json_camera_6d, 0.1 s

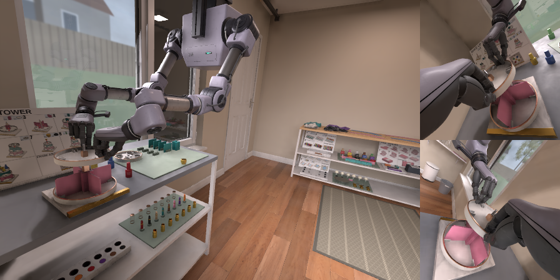R -462 22 732, 8 99 -11, 41 -13 -90, 0, tips 15 41 124, 21 52 126, 5 53 125, -12 43 56, -28 40 51. L -347 52 646, -45 85 28, 87 49 -8, 0, tips 15 -41 123, 21 -53 124, 5 -53 125, -12 -43 55, -28 -41 51. Base. Camera 390, 8 -97 -24
{"right": {"position": [-0.462, 0.022, 0.732], "rotation": [0.908, -0.024, 0.418, 0.412, -0.130, -0.902], "gripper": 0.000, "thumb": [0.015, 0.041, 0.124], "index": [0.021, 0.052, 0.126], "middle": [0.005, 0.053, 0.125], "ring": [-0.012, 0.043, 0.056], "little": [-0.028, 0.040, 0.051]}, "left": {"position": [-0.347, 0.052, 0.646], "rotation": [0.200, -0.208, 0.957, 0.869, 0.489, -0.076], "gripper": 0.000, "thumb": [0.015, -0.041, 0.123], "index": [0.021, -0.053, 0.124], "middle": [0.005, -0.053, 0.125], "ring": [-0.012, -0.043, 0.055], "little": [-0.028, -0.041, 0.051]}, "base": [0.000, 0.000, 0.000]}

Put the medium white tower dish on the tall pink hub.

{"right": {"position": [-0.464, 0.046, 0.739], "rotation": [0.909, -0.022, 0.417, 0.411, -0.132, -0.902], "gripper": 0.000, "thumb": [0.019, 0.068, 0.110], "index": [0.019, 0.035, 0.117], "middle": [0.005, 0.038, 0.116], "ring": [-0.012, 0.043, 0.056], "little": [-0.028, 0.040, 0.051]}, "left": {"position": [-0.350, 0.077, 0.652], "rotation": [0.197, -0.207, 0.958, 0.869, 0.490, -0.073], "gripper": 0.000, "thumb": [0.019, -0.066, 0.111], "index": [0.020, -0.040, 0.118], "middle": [0.005, -0.036, 0.115], "ring": [-0.012, -0.043, 0.056], "little": [-0.028, -0.041, 0.051]}, "base": [0.000, 0.000, 0.000]}
